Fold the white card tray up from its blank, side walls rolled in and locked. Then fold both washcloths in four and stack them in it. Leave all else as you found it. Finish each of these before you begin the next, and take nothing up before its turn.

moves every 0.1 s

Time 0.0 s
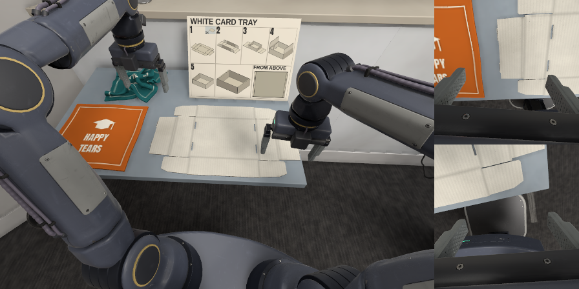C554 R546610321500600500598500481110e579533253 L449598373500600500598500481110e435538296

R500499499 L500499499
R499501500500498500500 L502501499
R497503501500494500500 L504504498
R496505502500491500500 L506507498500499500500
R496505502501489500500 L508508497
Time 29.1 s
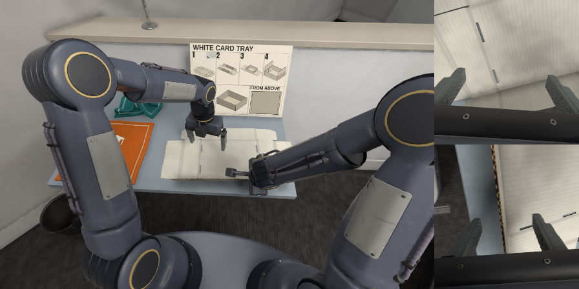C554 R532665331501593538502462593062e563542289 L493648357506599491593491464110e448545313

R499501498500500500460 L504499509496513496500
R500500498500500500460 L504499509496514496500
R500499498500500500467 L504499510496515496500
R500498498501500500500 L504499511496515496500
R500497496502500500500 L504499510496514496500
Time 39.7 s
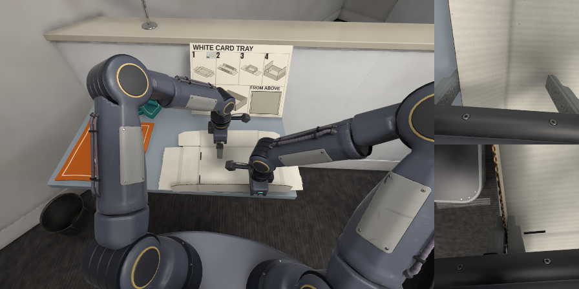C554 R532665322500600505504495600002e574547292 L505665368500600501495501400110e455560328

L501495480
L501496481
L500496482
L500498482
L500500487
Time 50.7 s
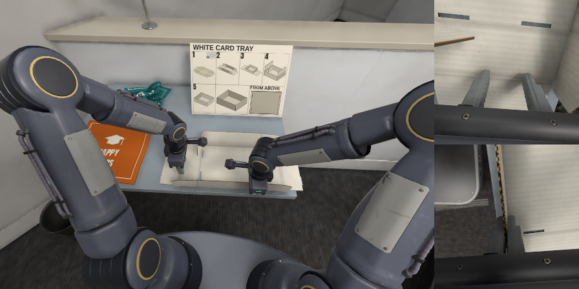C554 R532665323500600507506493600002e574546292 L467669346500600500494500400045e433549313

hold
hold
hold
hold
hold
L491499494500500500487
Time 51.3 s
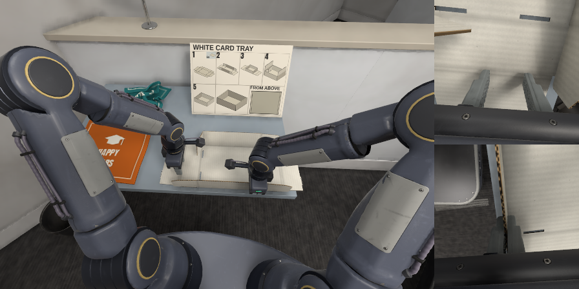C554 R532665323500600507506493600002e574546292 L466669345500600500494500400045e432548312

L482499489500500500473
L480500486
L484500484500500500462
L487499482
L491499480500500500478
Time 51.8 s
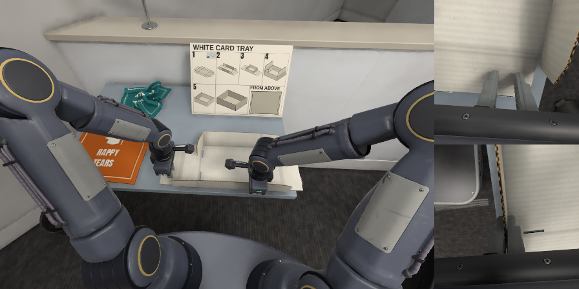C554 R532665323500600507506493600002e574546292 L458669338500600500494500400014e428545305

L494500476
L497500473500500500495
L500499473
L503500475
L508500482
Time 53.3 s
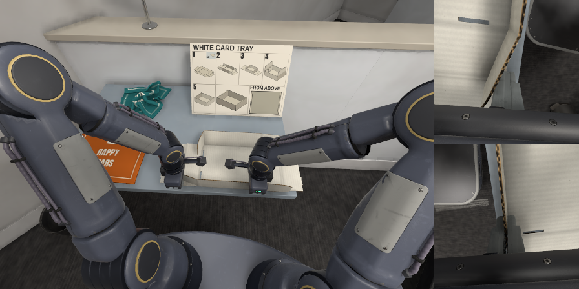C554 R532665323501600507507493600002e574546292 L468669329500600500494500400000e434544306

L506499517
L510499517
L513499516
L517499514
L519500512
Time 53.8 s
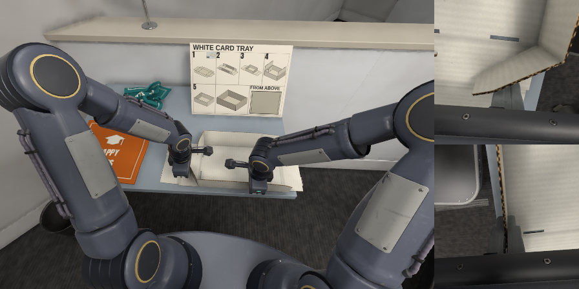C554 R532665323501600507507493600002e574546292 L474669338500600500494500400000e437547312

L521500509
L521499505
L520499503
L518499500
L517499499
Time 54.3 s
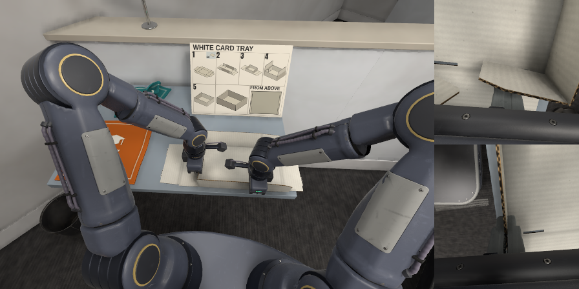C554 R532665323500600507506493600002e573546292 L485669341500600500494500400000e443549316

L516500497
L517500494
L517499492
L515499490e508501502
L512500488e507501502
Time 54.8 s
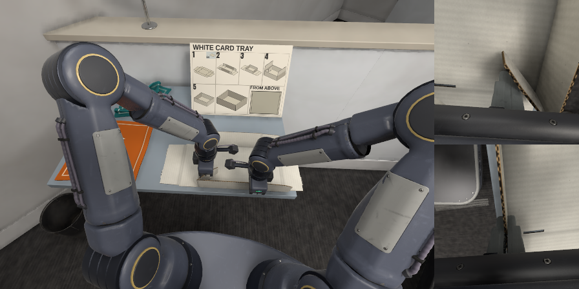C554 R532665323500600507506493600002e573546292 L493669338500600500494500400000e449549318

L510500488
L508499489
L506499491
L503499494
L499500500
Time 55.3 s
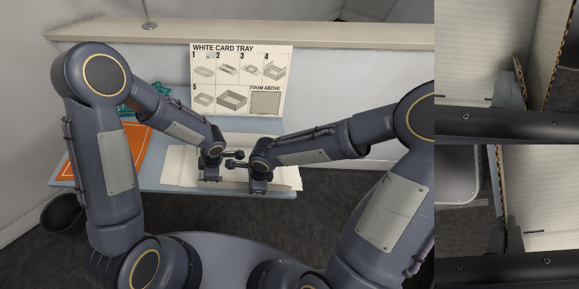C554 R532665323500600507506493600002e573546292 L497669333500600500494500400000e452549317

L494500507
L488500513
L482499515
L478499513
L477499509
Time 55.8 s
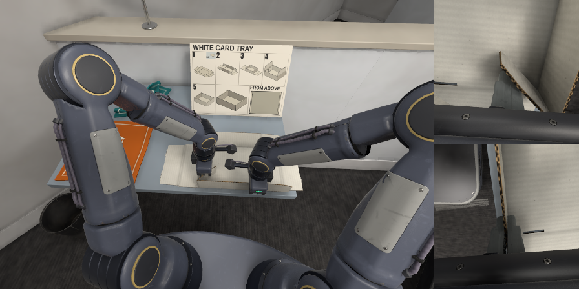C554 R532665323500600507506493600002e574546292 L490670339500600500494500400000e446550318

L477499505
L475499502
L464495503
L456492506
L468494505
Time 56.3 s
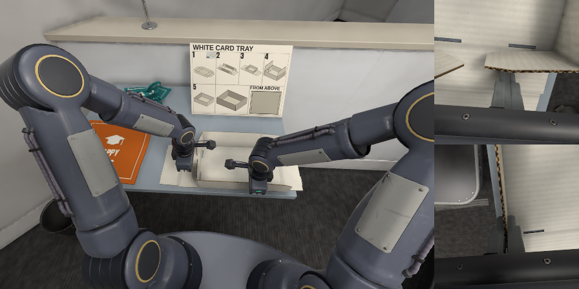C554 R532665323500600507506493600002e574546292 L473668343500600500494500400000e435548312

hold
hold
L501499499
L499498499500499500500
L491496500499494497500
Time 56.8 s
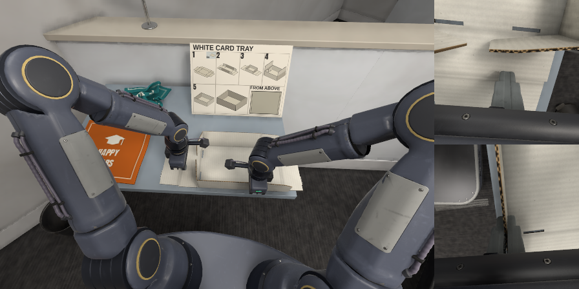C554 R532665323500600507506493600002e574546292 L470667343500600500495500400000e433547311

L482493501498488494500
L477491502497486493500
L479492502496486492500
L480493502496485492500
L480494502496485492500
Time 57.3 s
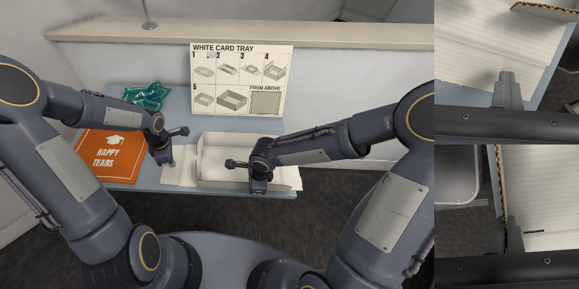C554 R532665323500600507506493600002e574546292 L459664345514599495519493402000e423547304

L481494502497486493500
L483495502497486493500
L485496501496486492500
L485496502496485492500
L487497502497485493500
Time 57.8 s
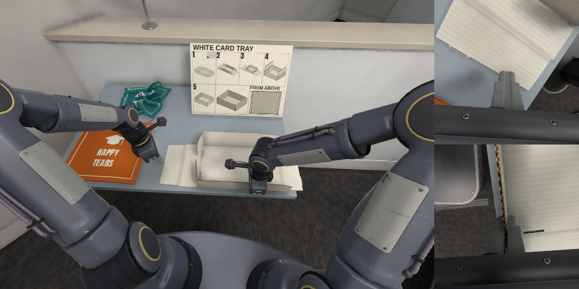C554 R532665323500600507506493600002e574546292 L450661346530595494543481412000e415548299

L489497501497486493500
L492497501496486492500
L493498501496485492500
L495499500494486492500
L496500499492488493500
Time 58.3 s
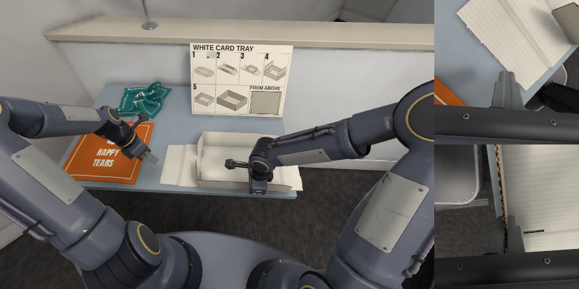C554 R532665323500600507506493600002e574546292 L445660347544590497561467428000e411550297

L496502500490489493500
L497503500490488492500
R501497499501500500500 L497504500490488492500
R501495498503500500500 L497504500491488492500
R500493498504500500500 L498505500491489492500
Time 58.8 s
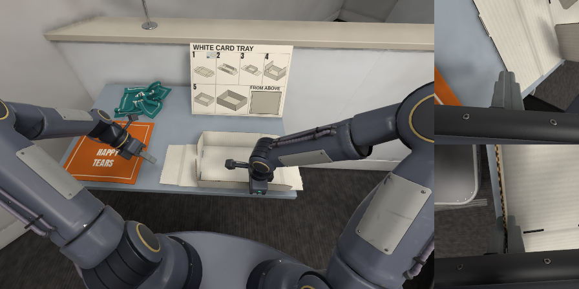C554 R532664323501600509506491599002e574545290 L443662348558581492569446451000e406556300

R500491498504500500500 L498505500490489492500
R500490498505500500500 L498505500490488492500
R500490498505500500500 L499505500491488492500
R501489498505500500500 L500505500491488492500
R501488498505500500500 L501505500490489492500
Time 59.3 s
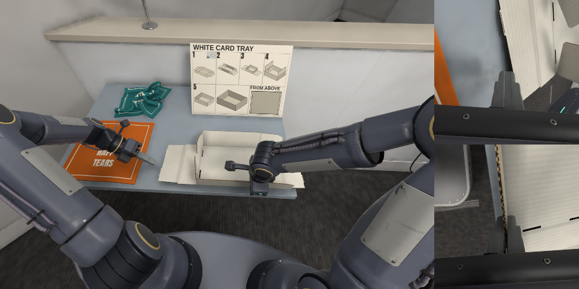C554 R532659323501598518506482598002e573541284 L442666348571570492567429478000e401563304

R500488498506500500500 L501503500491489492500
R500488498506500500500 L501502500491489493500
R500489497506500500500 L501502500495493496500
R500489498505500500500 L502502499
R501490498505499500500 L503502499
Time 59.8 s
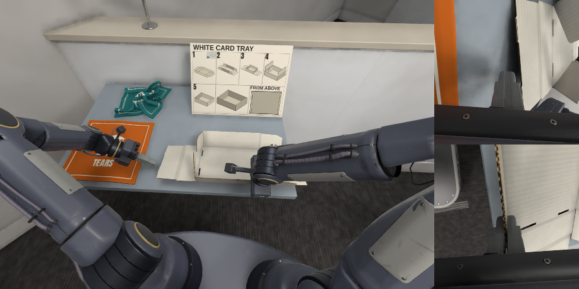C554 R532653322502596528506472596002e572537276 L442667349579562495561421496000e398568305

R501491498505500500500 L503501499500500500500
R500492498504500500500 L503501499
R500493498503500500500 L504501499
R501496499502500500500
hold
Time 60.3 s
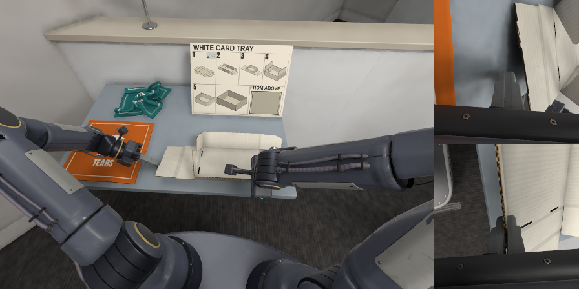C554 R531650321502594534505466594002e572535272 L444668349579561495561421496000e398569306

R501499499
hold
L501499499
L505500498
L509500498
L511500498
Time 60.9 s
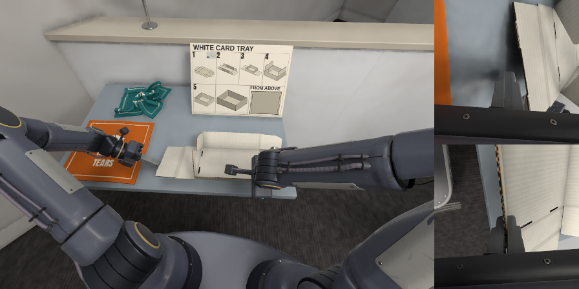C554 R532649321502594534505466594002e572535272 L446669349579561495561421496000e398568306

L511500499
L511500499
L510500498
R501502499 L506500498
R501505499
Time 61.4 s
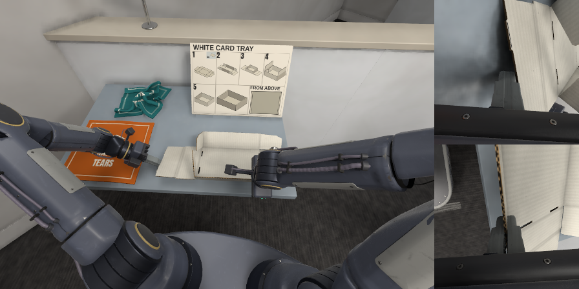C554 R532650322502594534505466594002e572535272 L450669348579562495561421496000e399568307

R501507499500500501500
R501508499501500502500
R501509499 L501499499
R501509499500500502500
R501509499500500502500
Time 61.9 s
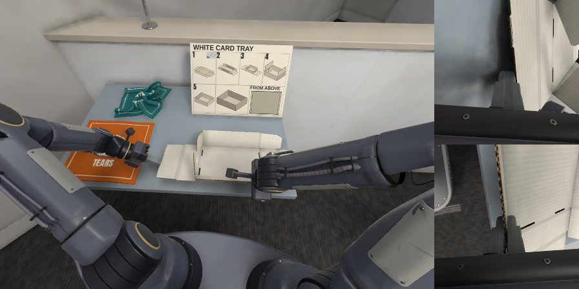C554 R532655322500594535506466594002e570536276 L450669348579562495561421496000e399568307

R501510499500500502500
R501511499500500502500e491502508
R501510499500500502500e491502508
R501509498500500502500e494503508
R501508498e496504508
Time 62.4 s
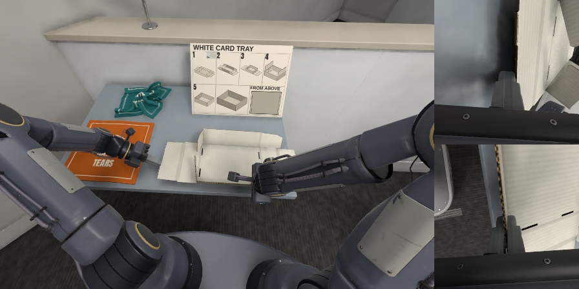C554 R532660322497594534507466594002e567538280 L450669348579561495561421496000e399568307

R501507499500500501500
R501506499500500501533
hold
hold
hold
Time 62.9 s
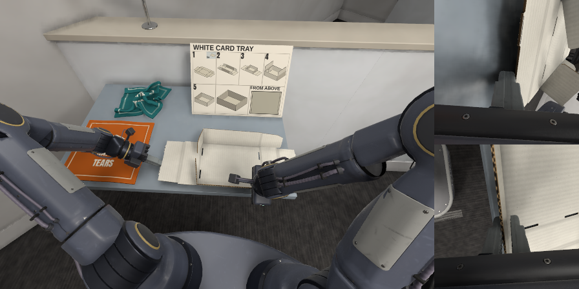C554 R532663321496594534507466594018e566539282 L450669348579562495561421496000e399568307

hold
hold
R500498498500500500503
R501487492
R502476487501500500504
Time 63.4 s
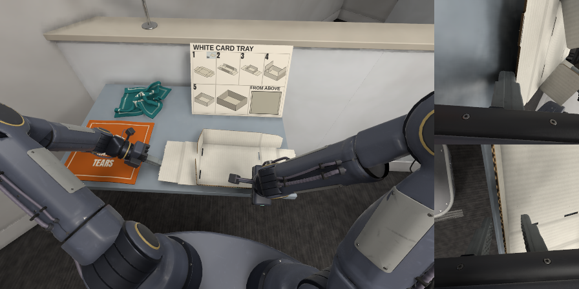C554 R532661320496594534507466594038e567537279 L450669348579561495561421497000e399568307

R502473488
R502476491500500500503
R502483495
R501488498499500500506
R499494504496500500500
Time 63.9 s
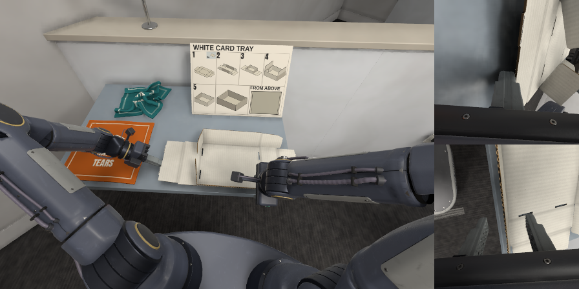C554 R533650317496594534507466594051e574534266 L450669348579561495561421496000e399568307

R496499511493500499506
R493501520492500498500
R491501527491499498507
R490501532491499499500
R489501534492500499506
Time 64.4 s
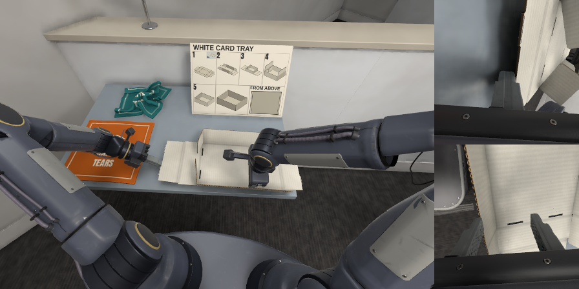C554 R529650329498598519506481598064e574539280 L450669348579562495561421496000e399568307

R490501531492500498500
R491502527492500498503
R493506521494500499500
R494510516496500500504
R495516514497500501500
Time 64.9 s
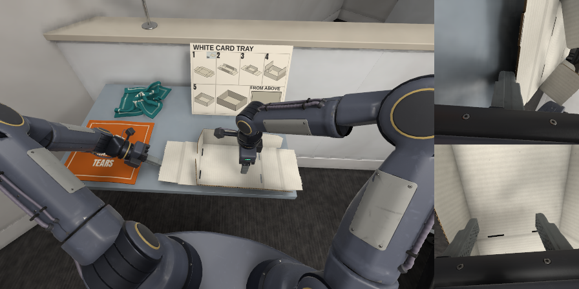C554 R524653342501600506506494600077e570548295 L450669348579562495561421496000e399568307

R496522512497500501503
R497527510496500500500
R497527508497500500500
R498516504
R500505501500500500500
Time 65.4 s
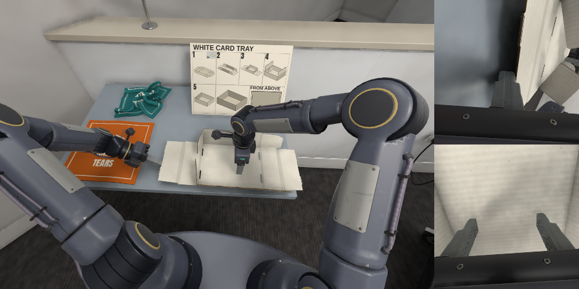C554 R522665348500600500506500600080e566557305 L450669348579562495561421496000e399568306

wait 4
R501499499
hold
hold
R501503499
R501507499
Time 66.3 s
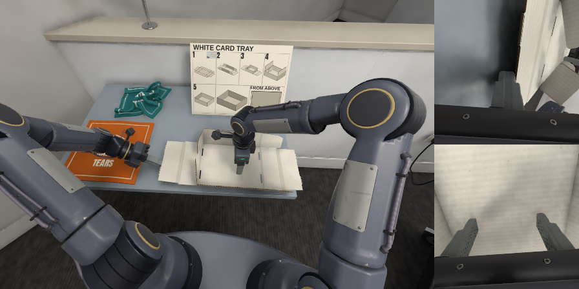C554 R522666348500600500506500600080e566558306 L450669348579562495561421496000e399568307

R501510499
R501510498 L501499499
R501509498 L502499499
R500508499 L503498499
R500509499 L504498499
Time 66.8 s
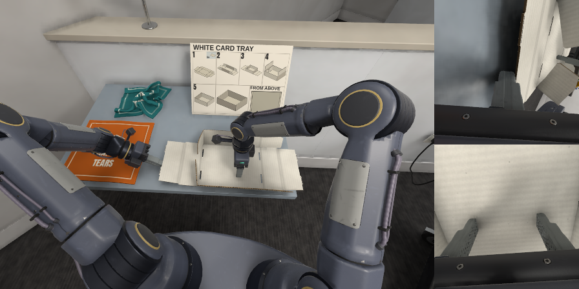C554 R522672348500600500506500600080e565560308 L451669348579562495561421496000e399568307

R501509499 L504498499
L504496499
R501505499 L504492499
L506488499500500501500
L508485499500500502500
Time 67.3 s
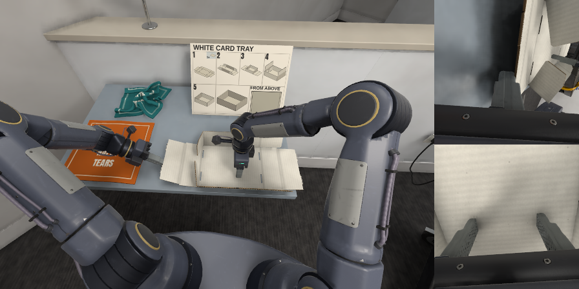C554 R522672348500600500505500600080e565561309 L453666348578562496562422497000e401566306

L509483499500500502500
L510482499500500502500
L512482499500500503500
L513482499500500504500
L515483498500500505500
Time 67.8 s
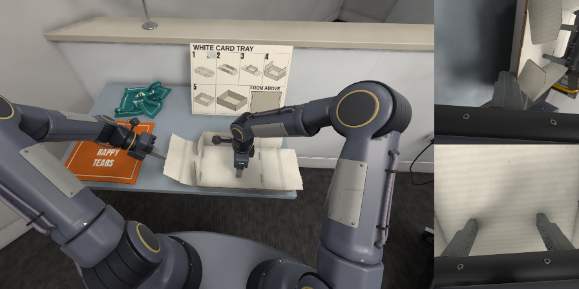C554 R522672348500600500505500600080e565561309 L458656348574567496567426497000e406557302

L515484498501500505515
L513488498501500504500
L511492499500500504530
L509494499500500505500
L508495499500501505500
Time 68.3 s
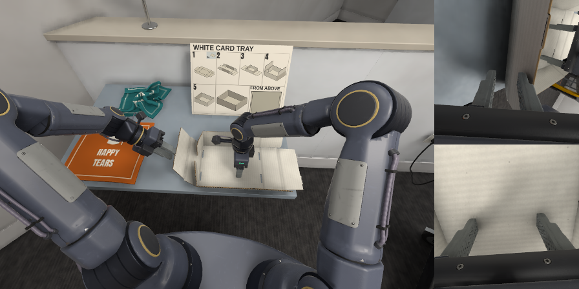C554 R522672348500600500505500600080e565561309 L464651348568574496573432496030e412550299

L505497499
hold
hold
L506495499501500502512
L511492499501500504524
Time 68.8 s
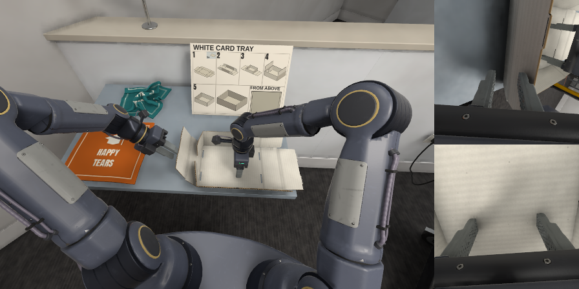C554 R522672348500600500505500600080e565561309 L466650347565576496575435495030e414549298

L514491498500500505500
L515493498500500504530
L517495498500500504500
L518496498500500505500
L519497499501500505500
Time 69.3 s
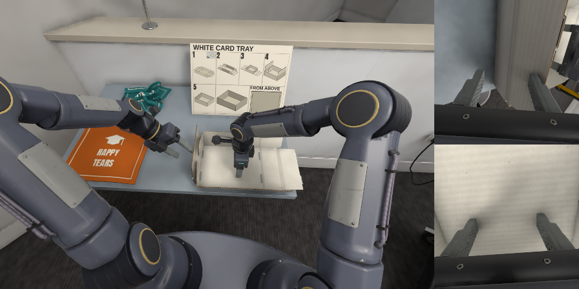C554 R522672348500600500505500600080e565561309 L475647347558581496581442495060e419545297

L519498498501500504500
L518499498500500504500
L517500498500500504500
L516502499500500504500
L514503499501500504500
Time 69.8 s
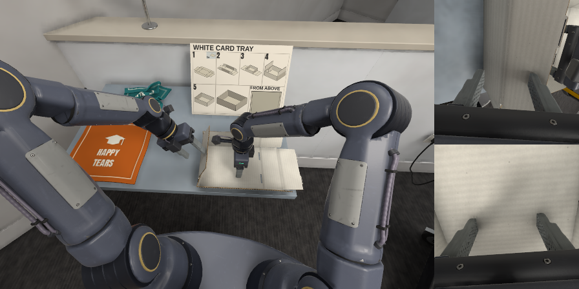C554 R522672348500600500506500600080e565561309 L483648346551586497586448495060e424543299

L512505499501500505500
L512506498500500505500
L508505498
hold
hold
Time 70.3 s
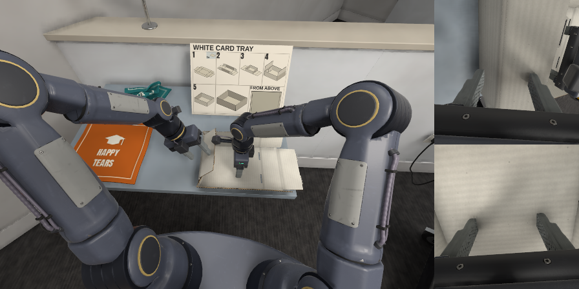C554 R522672348500600500506500600080e565561309 L487650346547588497588453495060e428543302

L503506499500501501507
L506511498500501503506
L506513498500500504500
L505512499500500505500
L503510499500500506494
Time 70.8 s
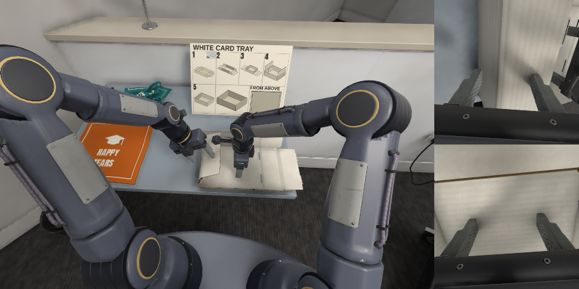C554 R522672348500600500505500600080e565561309 L490655346542591497590457495062e431544306

L501509499500500507488
L500510498500500509500
L498511499501500510492
L497513499500500511500
L495514499500500512492
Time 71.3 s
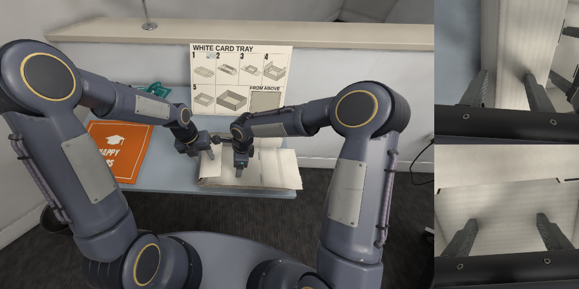C554 R522672349500600500505500600080e565561310 L491656347531595499595469494046e438543307

L494517499500500512500
L491520499500500511500
L491521499499500509500
hold
L492521499499500507507
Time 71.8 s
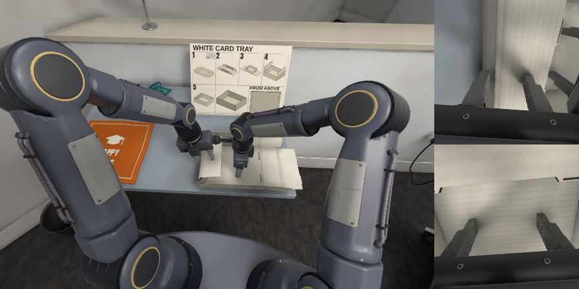C554 R521672349500600500506500600080e564561310 L491656347525597499597475494045e442542307

hold
hold
hold
hold
hold
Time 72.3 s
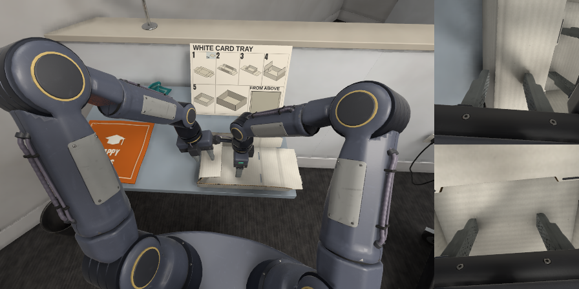C554 R522672349500600500506500600080e564561310 L491656347525597499597475494046e442542307

L493517499499499506510
L493513499499499505503
L499508499500500503500
L499504499500500502495
L500500499499500501500
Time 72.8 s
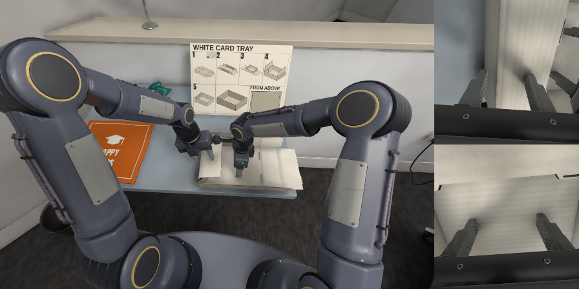C554 R522672348500600500506500600080e565561309 L490656346526596499596474494050e441542306

L499498499499500501500
L499498499500500501500
hold
hold
hold
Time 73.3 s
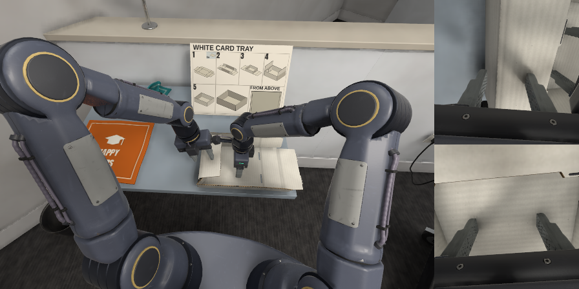C554 R522672348500600500506500600080e565561309 L490655346526597498596474494052e441541305

hold
hold
L498500499500500499500
L495499499500500498500
L494498499500500498500
L495498499500500498496
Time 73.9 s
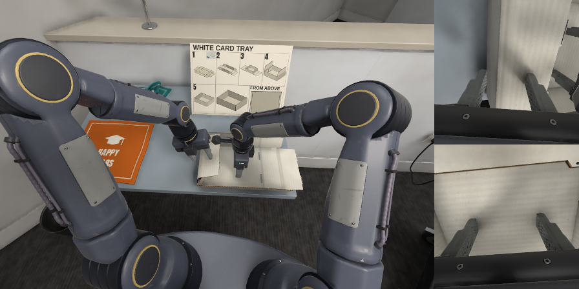C554 R522672348500600500506500600080e565561309 L488654346528596498596472494052e439541304

L496498499500500498500
L496498499500500498494
L496498499
L496498499
L497497499
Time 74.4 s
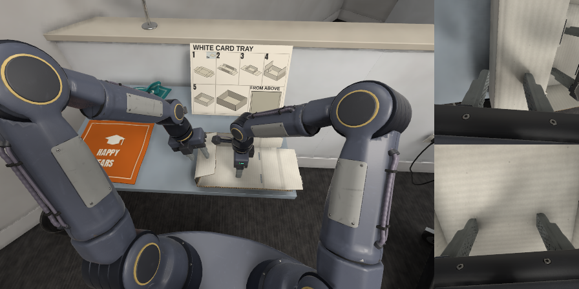C554 R522672348500600500506500600080e565561309 L486653346531595499595469494046e436541303

L498497499
L499498499
hold
hold
L499497499499500497494
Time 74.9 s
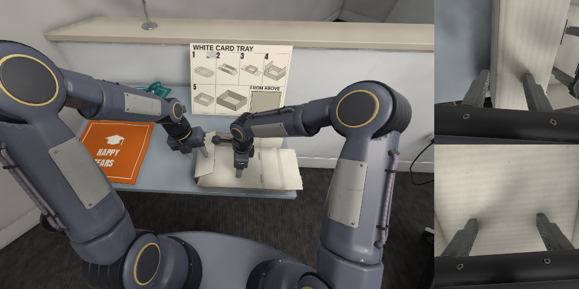C554 R522672348500600500506500600080e565561309 L485652346531595499595469494046e436541302

L498494499499500495488
L497494500500500495500
L497494500500500495491
L499496500
L501498499500500499506
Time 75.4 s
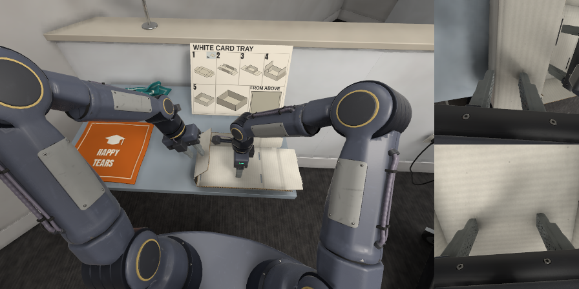C554 R522672348500600500506500600080e565561309 L484649346539592497592461495033e431541300

L504501499
L505504499500500500510
L505507499500500501500
L505507499501500502505
L504508499501500503500
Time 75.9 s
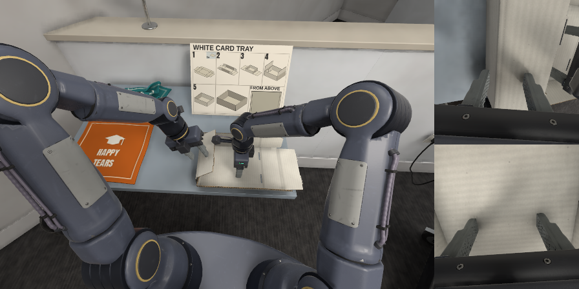C554 R522672348500600500506500600080e565561309 L486651346538592498592462495045e433542302

L504508499500500503500
L503509499500500504500
L502508499500500505500
L501508499500500505500
L500508499500500505497
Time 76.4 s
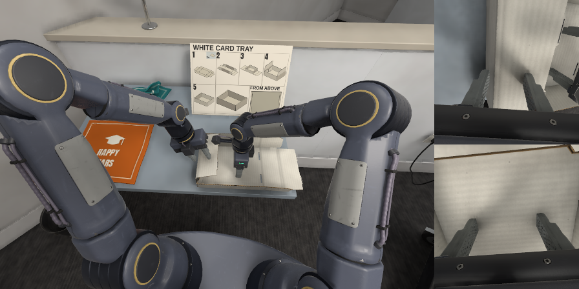C554 R522672348500600500506500600080e565561309 L488655346532595498594468495046e437542305

L500508499500500506500
L499508499500500506500
hold
hold
hold
